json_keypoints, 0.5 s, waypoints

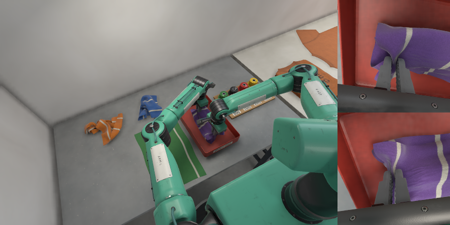R 472 -125 68, 0 -1 -100, 100 1 0, 6. L 645 -128 70, 0 0 -100, -100 0 0, 9. Base. Camera 87 242 957, 56 -18 -80, -42 -90 -9
{"right": {"points": [472.0, -123.7, 188.0, 459.5, -124.7, 68.0, 485.4, -124.4, 68.1]}, "left": {"points": [644.5, -128.0, 190.4, 630.3, -128.2, 70.4, 659.3, -128.1, 70.4]}, "base": [0.0, 0.0, 0.000]}

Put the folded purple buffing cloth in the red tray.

{"right": {"points": [472.4, -123.5, 174.4, 459.1, -124.5, 54.4, 486.3, -124.2, 54.5]}, "left": {"points": [645.8, -128.0, 176.8, 633.5, -128.2, 56.7, 659.2, -128.1, 56.8]}}
